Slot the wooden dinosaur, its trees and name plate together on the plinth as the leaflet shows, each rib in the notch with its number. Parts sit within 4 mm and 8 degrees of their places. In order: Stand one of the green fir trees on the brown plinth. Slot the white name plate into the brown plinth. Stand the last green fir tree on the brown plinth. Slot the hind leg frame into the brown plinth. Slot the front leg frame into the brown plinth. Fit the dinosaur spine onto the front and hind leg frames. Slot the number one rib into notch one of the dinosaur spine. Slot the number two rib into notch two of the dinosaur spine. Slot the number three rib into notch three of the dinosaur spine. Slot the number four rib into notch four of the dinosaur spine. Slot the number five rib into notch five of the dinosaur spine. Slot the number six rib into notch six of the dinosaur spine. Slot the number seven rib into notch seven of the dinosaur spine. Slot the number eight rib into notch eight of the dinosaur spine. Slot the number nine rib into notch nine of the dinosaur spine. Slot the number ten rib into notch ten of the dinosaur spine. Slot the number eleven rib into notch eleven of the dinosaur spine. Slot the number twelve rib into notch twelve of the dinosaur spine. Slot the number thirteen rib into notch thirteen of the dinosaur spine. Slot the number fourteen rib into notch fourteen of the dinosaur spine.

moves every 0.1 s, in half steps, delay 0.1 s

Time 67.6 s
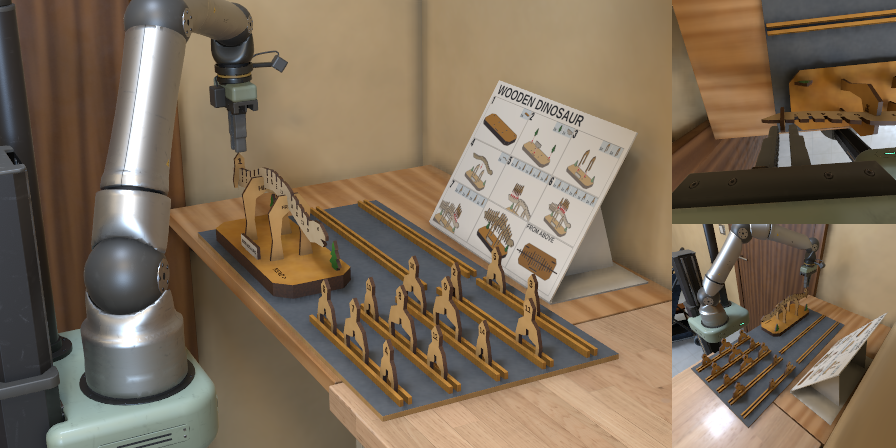C521 R451647749500600500541500409012e432574661

R555472468500516500500
R573486454500520500522
R585496446500524500500
R590504439500526500500
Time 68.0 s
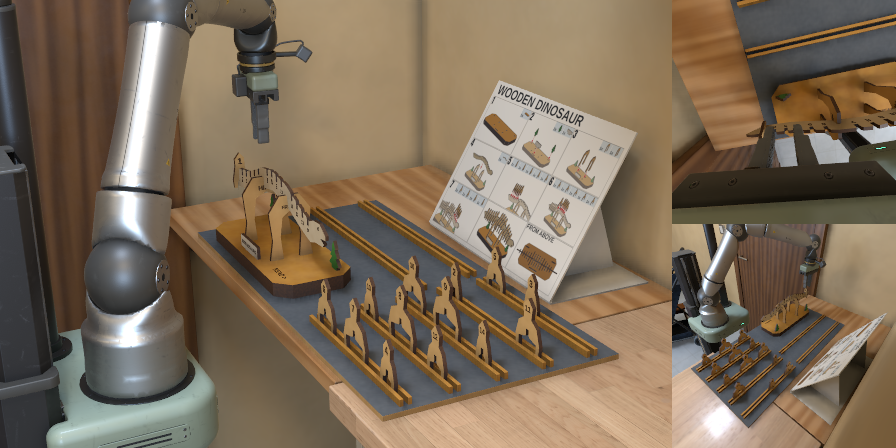C521 R463643741500600500529500404034e435571657

R589512437500528500500
R588516433500528500500
R585520430500528500500
R583524432500528500500
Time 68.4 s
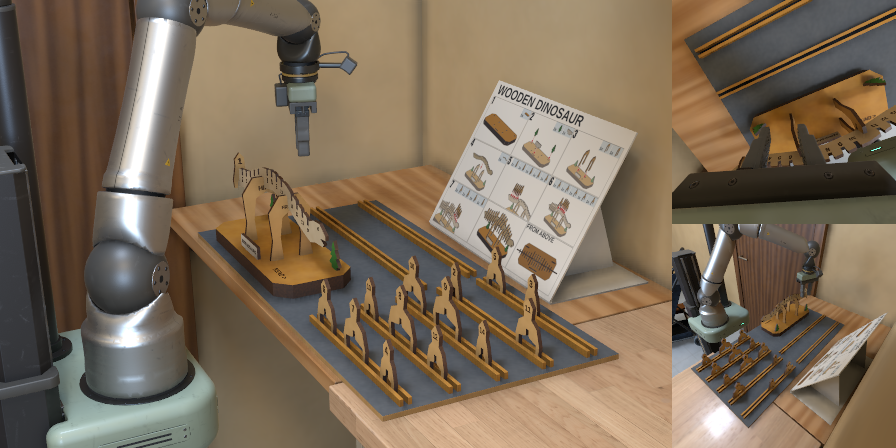C521 R483646726499600500508500400034e439568650

R582528430498526499500
R580528426498526499500
R578528425500528500500
R575530422500528500500
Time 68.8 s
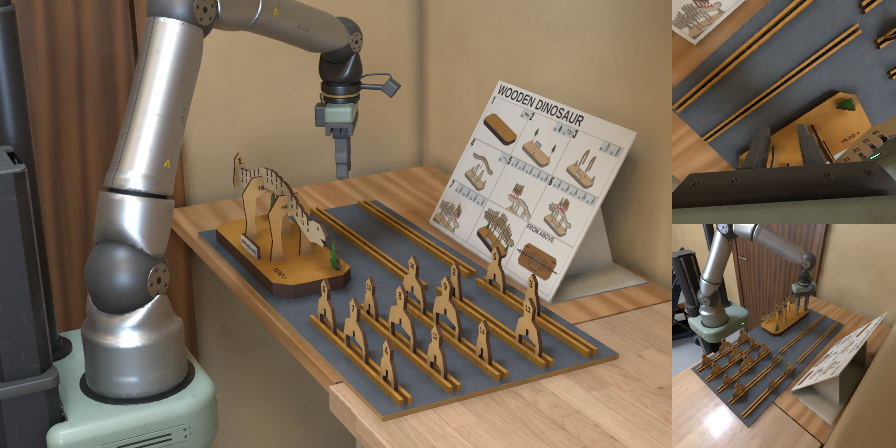C521 R501652711500600500488500401034e444567646

R574530421500526500500
R572528420500526500500
R571528418498528499500e521504497
R568528416498528499500
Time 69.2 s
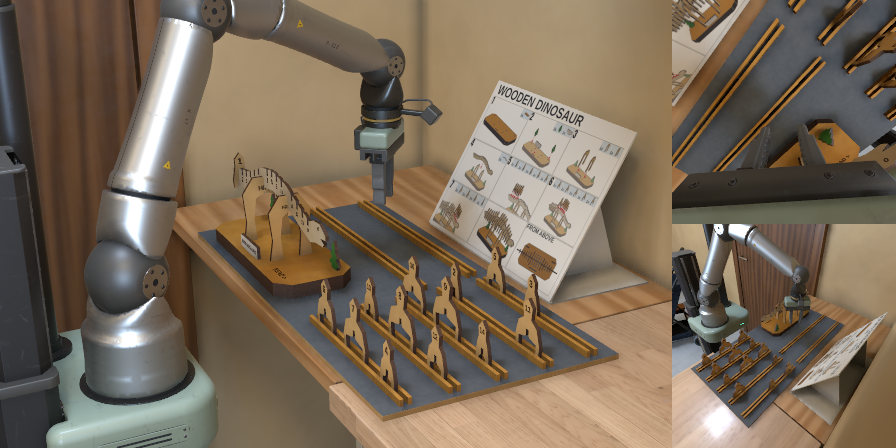C521 R517658693499600500467500406034e449567642

R566526415500526500500
R566524412500526500500
R563522412500528500500
R556520414500526500500
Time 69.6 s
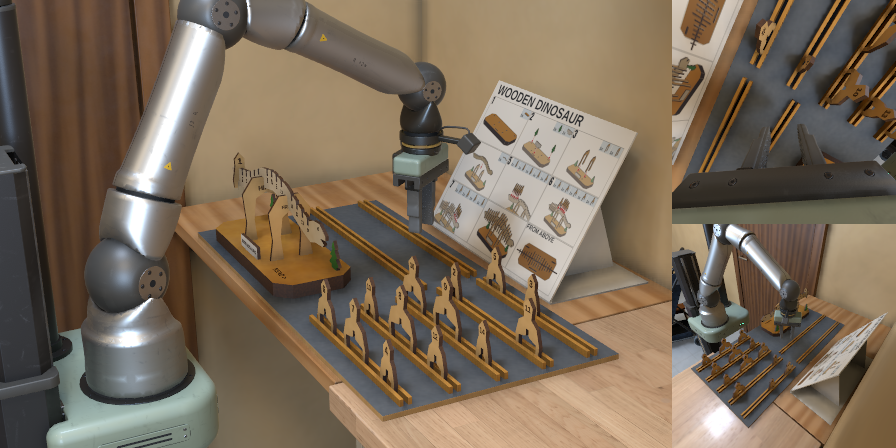C521 R531664674499600500449500414034e455569641

R551520420498522499500
R539518438498518499500
R525514461500512500500
R514510477500506500500
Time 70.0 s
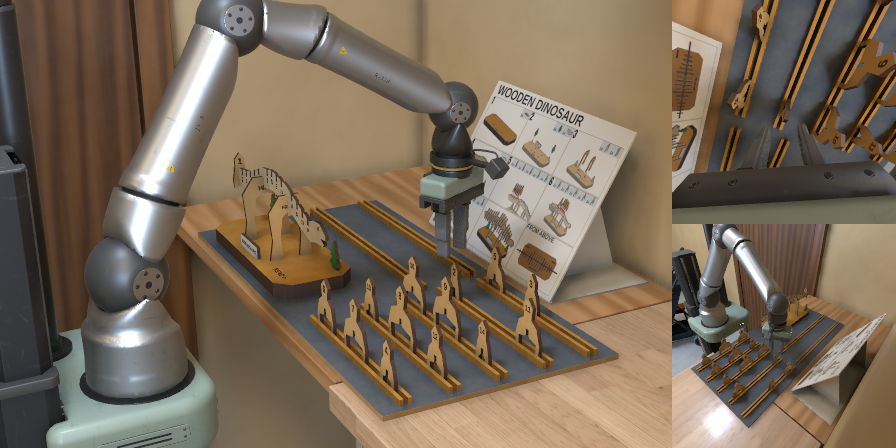C521 R542668658499600500435500424034e463571639

hold
hold
hold
hold
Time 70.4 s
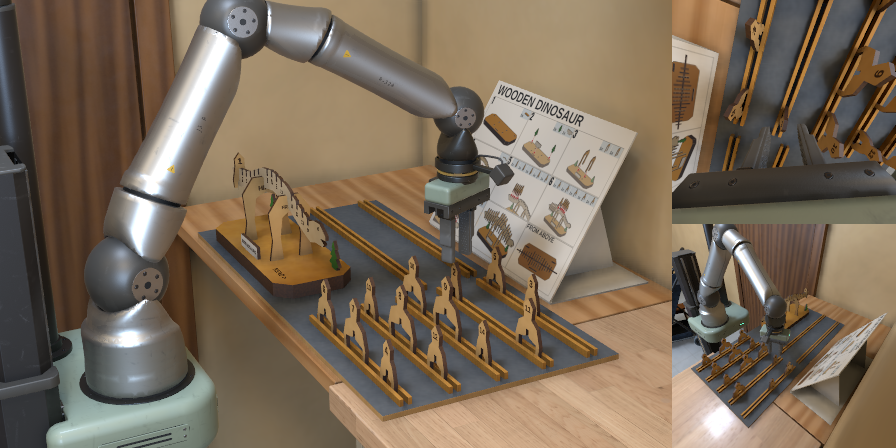C521 R542669657500600500434500425034e463571638

R500514500500516500500
R500530500500532500500
R499532502500536500500
R497526500500536500500
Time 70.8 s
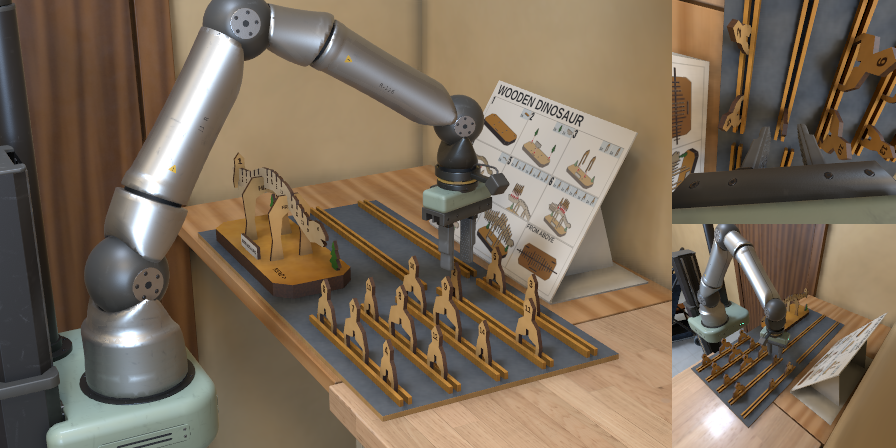C521 R542674657499600500421500438034e464573641

R498518499500536500500
R500512500500534500500
R500506500500522500500
hold
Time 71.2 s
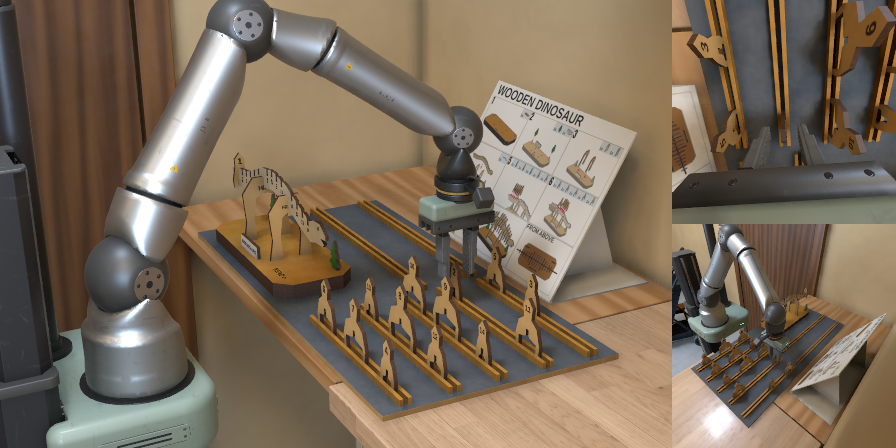C521 R542677657499600500410500457034e465574643

hold
R500500500500498500484
hold
R500500500500500500500
